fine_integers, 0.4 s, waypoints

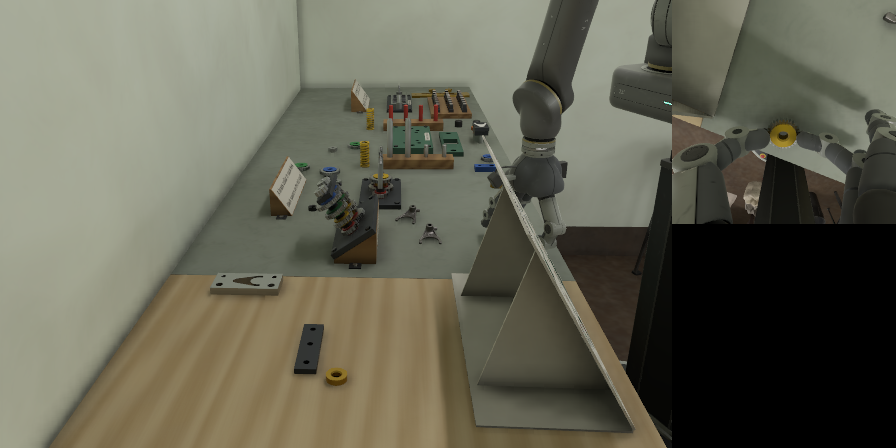R 397 33 29, 0 0 -100, 1 -100 0, 32, tips 0 -30 158, 30 110 168, 0 26 160, -30 111 168. Base. Camera 1104 1016 552, -28 -88 -38, -95 31 -3
39714,3255,2947,31407,193,-60,3214,0,-2963,15830,3034,10997,16815,0,2581,16023,-3034,11093,16802,0,0,0

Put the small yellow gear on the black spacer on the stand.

42479,-3171,7637,31305,2263,-40,1767,0,-2132,15477,3034,9828,17521,0,1347,15485,-3034,9982,17460,-2,0,-2
